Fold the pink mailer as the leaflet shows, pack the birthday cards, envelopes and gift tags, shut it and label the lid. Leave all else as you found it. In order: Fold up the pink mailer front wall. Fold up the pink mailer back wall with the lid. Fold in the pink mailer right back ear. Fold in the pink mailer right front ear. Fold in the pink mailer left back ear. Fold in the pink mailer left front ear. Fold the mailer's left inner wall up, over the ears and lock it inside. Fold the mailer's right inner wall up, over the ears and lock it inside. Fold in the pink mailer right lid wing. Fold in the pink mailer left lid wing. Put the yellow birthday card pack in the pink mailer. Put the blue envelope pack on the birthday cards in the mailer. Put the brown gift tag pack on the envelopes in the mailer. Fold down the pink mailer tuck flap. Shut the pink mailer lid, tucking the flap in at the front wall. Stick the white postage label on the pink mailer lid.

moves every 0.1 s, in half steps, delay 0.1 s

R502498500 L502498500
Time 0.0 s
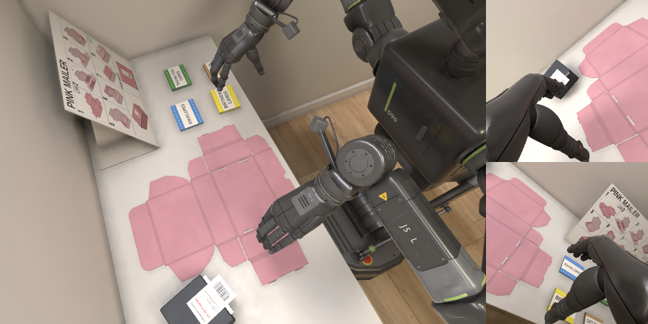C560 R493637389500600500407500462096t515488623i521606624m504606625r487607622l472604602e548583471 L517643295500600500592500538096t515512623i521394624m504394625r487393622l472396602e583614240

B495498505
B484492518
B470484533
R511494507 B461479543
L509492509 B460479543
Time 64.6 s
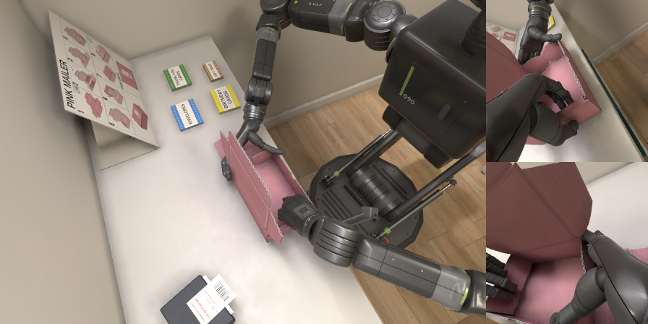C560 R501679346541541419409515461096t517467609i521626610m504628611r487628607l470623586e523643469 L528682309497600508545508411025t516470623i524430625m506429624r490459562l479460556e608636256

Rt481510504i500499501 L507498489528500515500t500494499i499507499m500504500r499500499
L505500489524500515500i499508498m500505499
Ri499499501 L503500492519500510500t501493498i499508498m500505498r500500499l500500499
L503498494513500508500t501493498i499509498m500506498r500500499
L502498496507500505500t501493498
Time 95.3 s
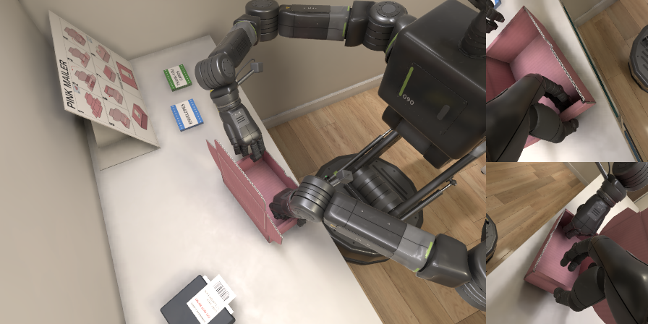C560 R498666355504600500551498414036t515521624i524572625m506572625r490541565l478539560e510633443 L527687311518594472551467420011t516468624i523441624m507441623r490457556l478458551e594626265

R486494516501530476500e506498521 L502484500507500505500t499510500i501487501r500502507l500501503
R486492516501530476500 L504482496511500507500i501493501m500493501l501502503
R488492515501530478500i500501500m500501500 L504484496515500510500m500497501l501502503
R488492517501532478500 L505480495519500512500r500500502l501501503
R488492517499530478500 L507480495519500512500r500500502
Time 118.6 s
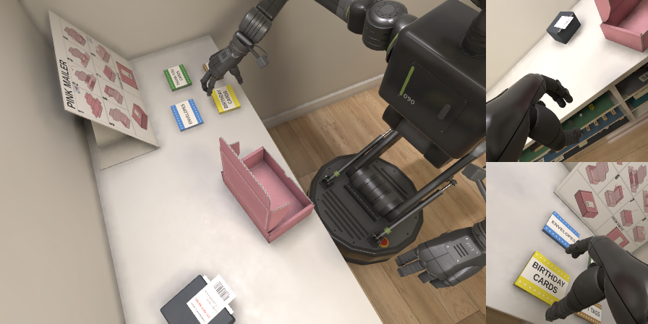C560 R478675420494599513406499465096t515491624i524602625m507602625r490541566l478540560e543628491 L581656278500600500594500533043t515482624i523424625m507424625r490460566l478461559e669636249

hold
hold
R502498496 L502498498
hold
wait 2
R500520498t500501500i500499500m500499500
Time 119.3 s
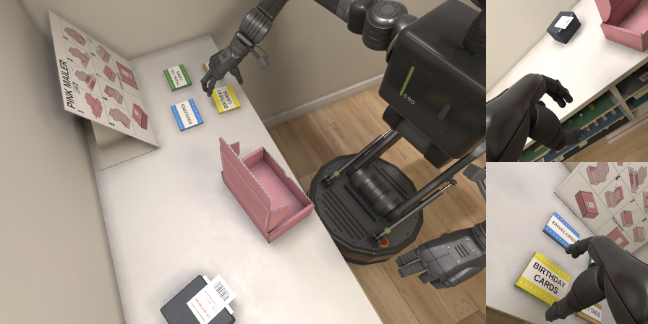C560 R478675420494599513406499465096t515491624i524602625m507602625r490541566l478540560e543629491 L581656277500600500594500533043t515482624i523424625m507424625r490460566l478461559e669635250

R498542498500502500500t500503500i500497500m500497500
R498548500t500504501i500498500
R498540500t500509502i500496501m500495501r500500498l501500498
R500534500t500502500i500499500m500499500r500500501l500499500
R502528500t500503500i500498500m500498500r500499500
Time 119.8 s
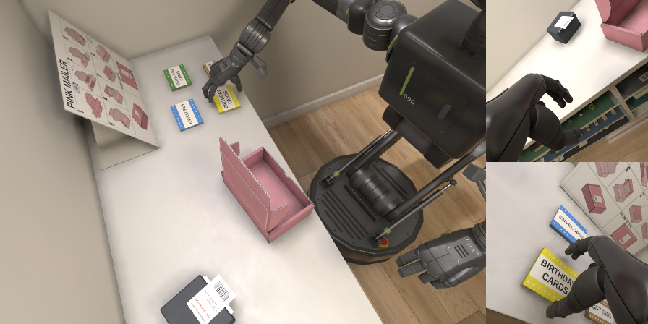C560 R478684420495599513406500465088t515496625i524599626m507599625r490541565l479540559e542629491 L581656277500600500594500533043t515482624i523424625m507424625r490460566l478461559e669635249

R502514500t500506501i500497501m500497500r500500498l500500498
Rt500498500i500501500m500499500r500500501l501500500
Rt500502500i500499500m500498500r500500501
R500498500t500496499i500502499m500498500l500500502
Rt500503499i500496499m500495500
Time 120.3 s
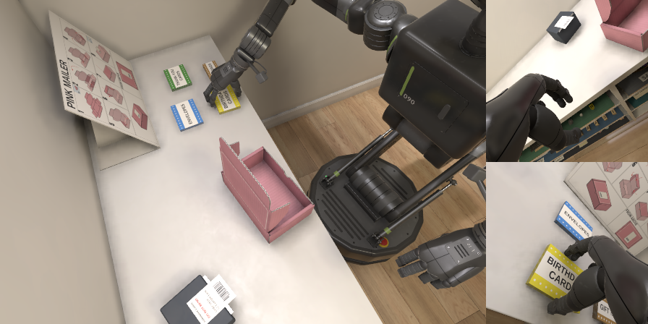C560 R478688420495599513406499465082t515499626i524597626m507596625r490540566l479539559e542630490 L581656277500600500594500533043t515482624i523424625m507424625r490460566l478461559e669635249

Rt500507499i500490500m500495500
Ri500490500m500495500
Rt500503500i500496500m500495500
Ri500501500m500499500
Rt500508500i500498500m500497499r500500498l500500498
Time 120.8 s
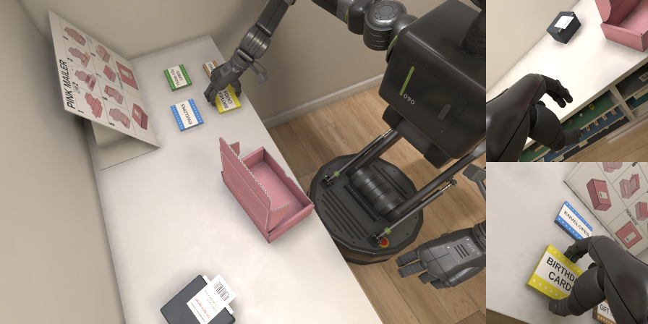C560 R478688420495599513406499465072t515503624i524590625m507590625r490540566l479539560e542630490 L581656277500600500594500533043t515482624i523424625m507424625r490460566l478461559e669635249

Rt500514500i499495500m500495499r500500497l501500497
hold
Rt501514500i499492500m500492500r500500497l501501497
Rr500500497
Rl500500498
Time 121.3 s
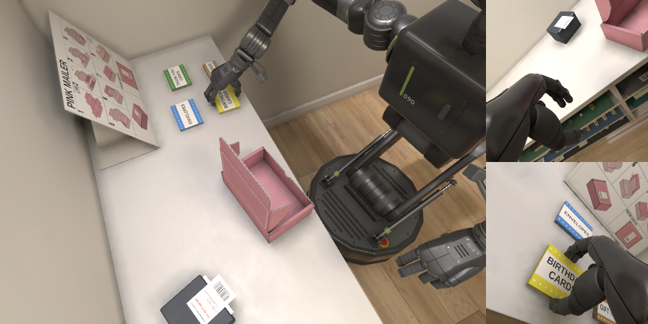C560 R478688420495599513406499465070t515505624i523590625m507590625r490540563l479539557e542630490 L581656277500600500594500533043t515482624i523424625m507424625r490460566l478461559e669635249

Rr500500497l500500498
R502494498
R507472493t500514500r500501497l500501498
R514450484
R524442467500498500500
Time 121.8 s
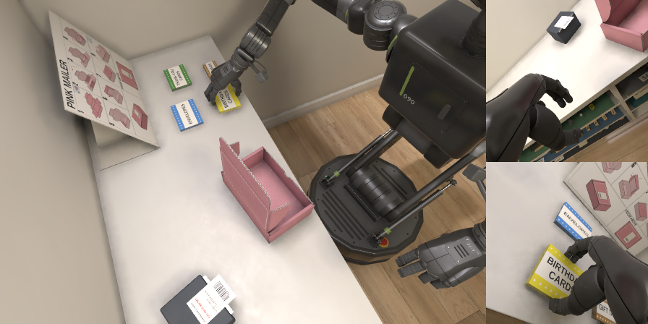C560 R478686419495599513406499465070t515504624i523589625m507589625r491540558l479540553e542630490 L581656277500600500594500533043t515482624i523424625m507424625r490460566l478461559e669635249

R538446448500494500500r499501499l500501498
R548454433500494500500
R555460424500494500500
R560462419500492500500r500501499
R560464417500492500500
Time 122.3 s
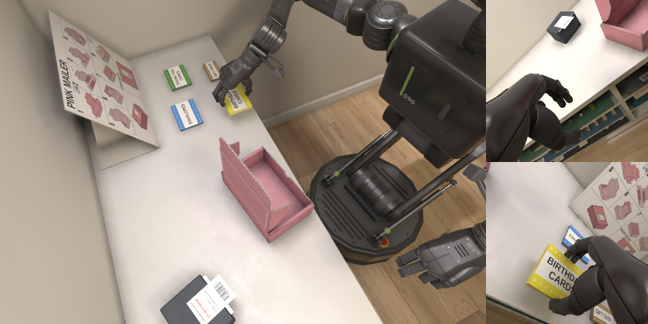C560 R488673405494599512408499462070t515504624i523589625m507589625r490542557l478541551e534631485 L581656277500600500594500533043t515482624i523424625m507424625r490460566l478461559e669635249

R560464417500492498500e438500426
R560464417500492498500e438496414
R560466415500492500500e441492406
R557470412500492500500e444492397
R547478409500492500500e451492389
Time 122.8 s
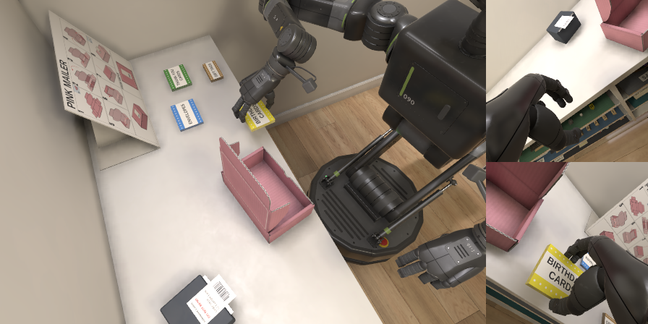C560 R504664382493599512411499455070t515504624i523589625m507589625r490542556l478541551e518631465 L581656277500600500594500533043t515482624i523424625m507424625r490460566l478461559e669636249

R535488407500492500500e461496391
R524498402500492500500e471498390
R514508401500494500500e480502395
R506516398500494500500
R502520396498492500500
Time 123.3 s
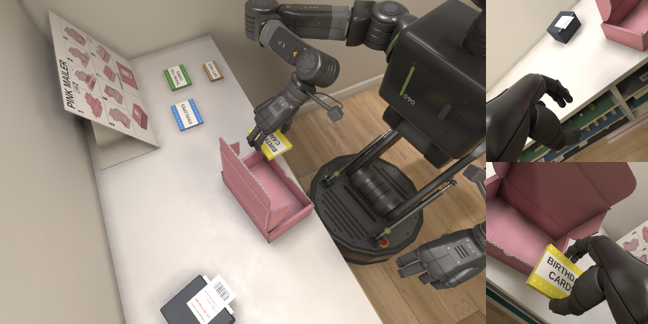C560 R512662356492599512414500449070t515504624i523589625m507589625r490542556l478541551e508630435 L581656277500600500594500533043t515482624i523424625m507424625r490460566l478461559e669635250

R501520393498492500500
R501518403498494500500
R501510442
R500502480
hold
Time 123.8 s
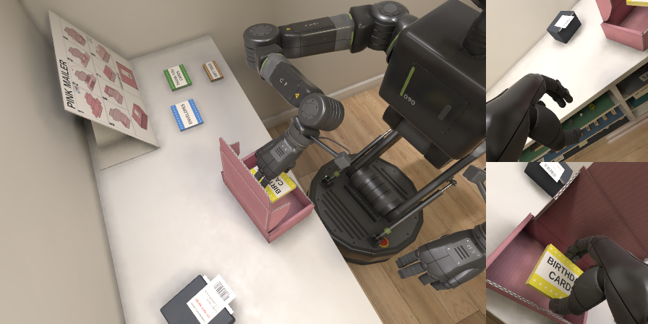C560 R512667331492599512417500445070t515504624i523589625m507589625r490542556l478541551e508633413 L581656277500600500594500533043t515482624i523424625m507424625r490460566l478461559e669635250

R499498506
hold
hold
R500498504
R499498506
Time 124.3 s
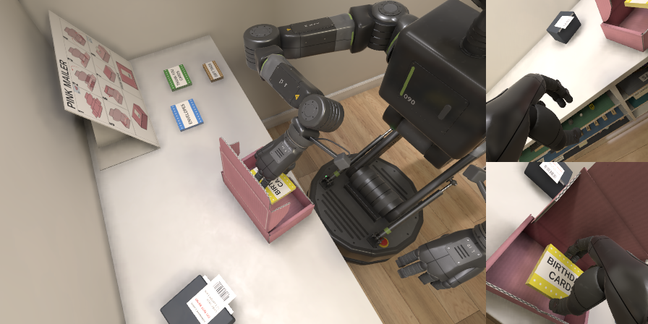C560 R511667331492599511417500445070t515504624i523589625m507589625r490542556l478541551e508633413 L581656277500600500594500533043t515482624i523424625m507424625r490460566l478461559e669635250

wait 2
Ri501494500m499493499r500501500
hold
R498508500
R492530497500498500500e500510502
R488548497
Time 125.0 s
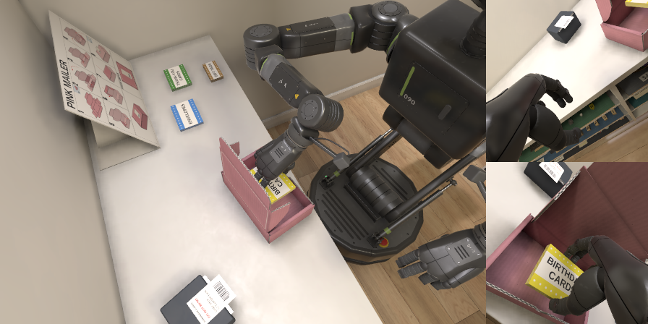C560 R511668331492599511417500445070t515504624i524589625m506589625r490543556l478541551e508633413 L581656277500600500594500533043t515482624i523424625m507424625r490460566l478461559e669635250

R490552497
R494552499
R498548500
R498542502
R498532502
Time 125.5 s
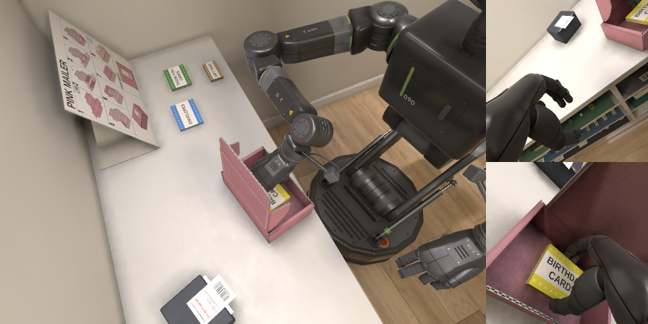C560 R509682330492599512417500444070t515504624i524589625m506589625r490543556l478541551e509640414 L581656277500600500594500533043t515482624i523424625m507424625r490460566l478461559e669635250

R500520502t500507500i500497500m500497500
Rt500499500i500499500m500499500
R502500502i500501500m500501500
Rt500499500i500502500m500502500
Rt500499500i500503500m500503500
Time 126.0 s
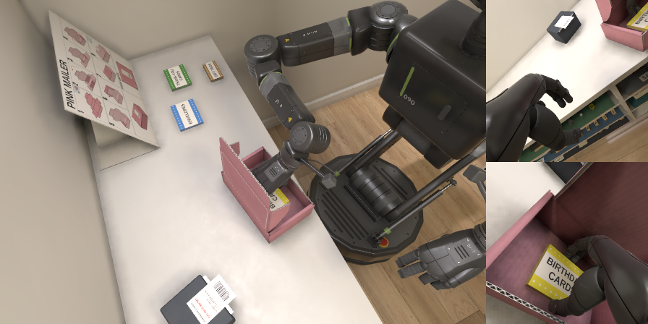C560 R509687330492599511417500444073t515502624i524590625m506590625r490543556l478541551e509643414 L581656277500600500594500533043t515482624i523424625m507424625r490460566l478461559e669635250

Rt500498500i500503500m500503500
Rt500495500i500505500m500505500r500498503l500500502
Rt500496500r500497504l500499503
Rr500498506l501498506
Rr500500504l500499503
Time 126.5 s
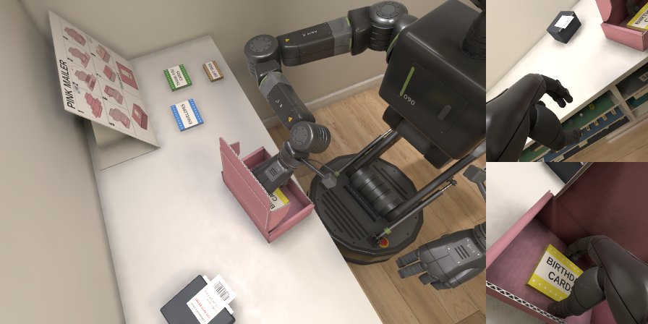C560 R509687330492599511417500444083t515498624i524596625m506596625r490541559l478541553e509643414 L581656277500600500594500533043t515482624i523424625m507424625r490460566l478461559e669635250

Rr500500503
Rr500500502l500500502
Rr500500502
Rr500500502
Rr500500502l500500502
R502476502e498482498
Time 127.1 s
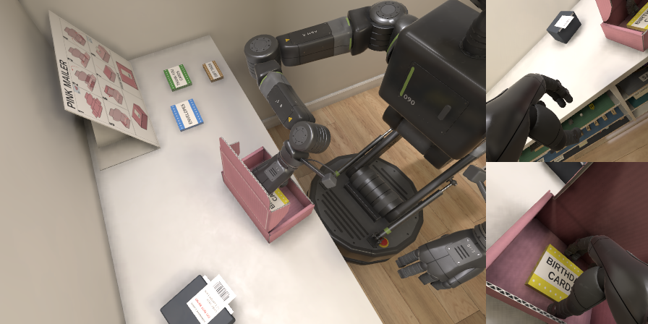C560 R509687330492599511417500444084t515497624i524596625m506596625r490540565l478540558e509643414 L581656277500600500594500533043t515482624i523424625m507424625r490460566l478461559e669635250

R502434504e495460495
R509404511l501499501
R518402522 L502498502
R526412533
R535420544500502500500e496454520
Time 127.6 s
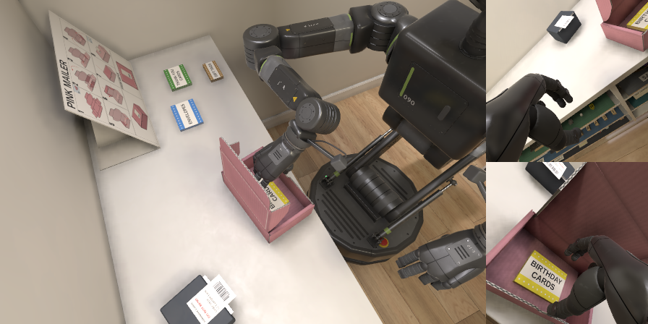C560 R511668332492599511417499444085t515497624i524597625m506596625r490540566l479539560e508634414 L581656277500600500594500533043t515482624i523424625m507424625r490460566l478461559e669636249

R544424558e498430530
R551432566e503410541
R556438571t500499500m500501500e510398550
R558440573500502498500e518398554
R558438575e527400562
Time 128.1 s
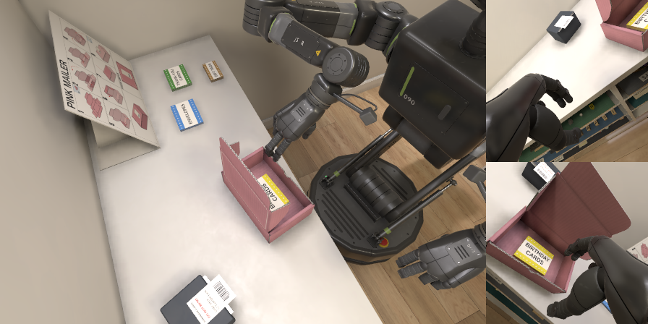C560 R526648350491599510417499445086t515496624i524597625m506597625r490540566l479539560e510609426 L581656277500600500594500533043t515482624i523424625m507424625r490460566l478461559e669635250

R557438577500502498500e533412558
R546442572498502498500i499501500m500501500e529442558
R528450568e531458564
R501462561500504498500t500499500i500502500e526476572
R474472551498504498500e518504573
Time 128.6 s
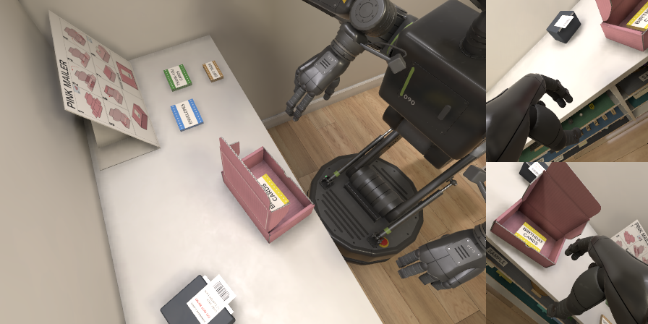C560 R535635368492599509415498447087t515496624i524598625m506598625r490540566l479539560e518594444 L581656277500600500594500533043t515482624i523424625m507424625r490460566l478461559e669636249

R445486542498504496500t500499500m500501500e510530572
R417496536498504498500t500499500
R401504533498504498500t500499500i500501500m500502500
R396506530496504498500t500499500
R392506529496506500500t500499500i500502500m500502500
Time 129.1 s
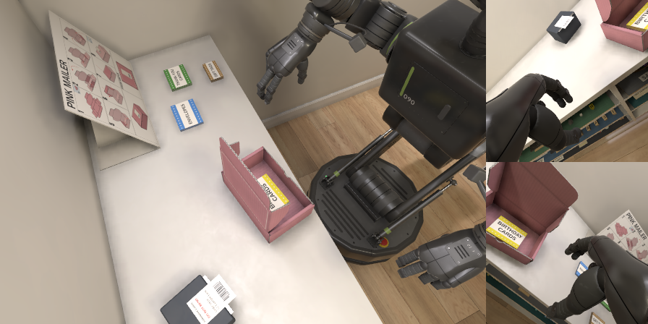C560 R514634377496600507414500450091t515494624i524600625m506600625r490540566l479539560e520606461 L581656277500600500594500533043t515482624i523424625m507424625r490460566l478461559e669636250

R394506530496506500500t500499500
R396506530496504500500t500498500
R396506530496504502500t500499500m500501500
R394506528498506502500t500499500i500501500m500502500e506512515
R394506528498506500500
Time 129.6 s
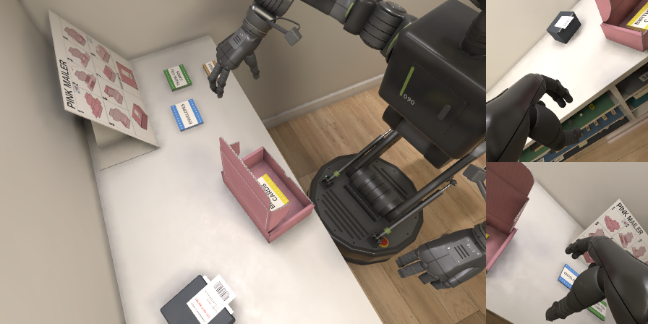C560 R485636386497600505411500454095t515492624i524602625m506602625r490540566l479539560e522613468 L581656277500600500594500533043t515482624i523424625m507424625r490460566l478461559e669635250

R398504528496504500500t500499500i500501500
R400510528496504500500
R408520527496504500500t500499500i500501500m500501500
R420534527496504500500
R434550528498504502500t500499500m500501500
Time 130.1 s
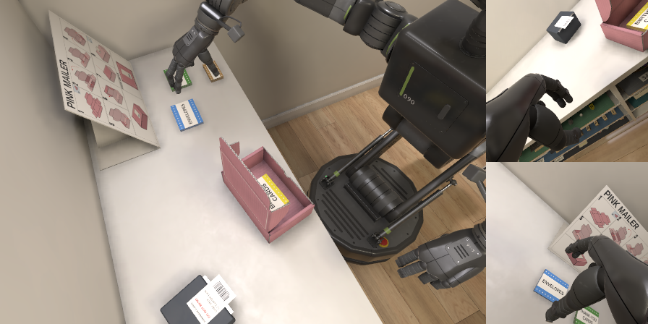C560 R462640393499600502410500457096t515491624i524603625m506603625r490540566l479539560e521616468 L581656277500600500594500533043t515482624i523424625m507424625r490460566l478461559e669635250

R448568530498504502500m500501500
R460584532i499501500
R470594531498502500500e508526517
R474596529498502500500t500499500m500501500e510522517
R476596529498502500500e505524511
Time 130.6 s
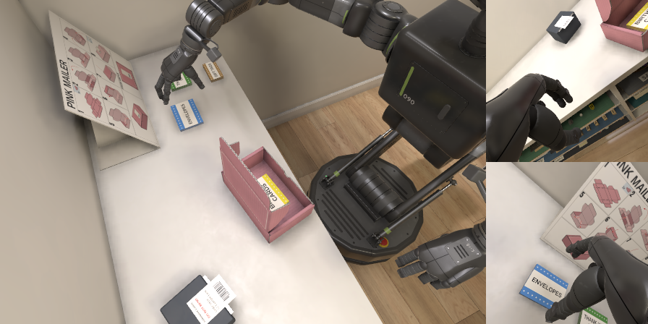C560 R449662401500600501409500459096t515490624i523605625m506604625r490540566l479539560e522622470 L581656277500600500594500533043t515482624i523424625m507424625r490460566l478461559e669635250

R481578526498502500500e505520509
R492536513
R500502502
hold
hold
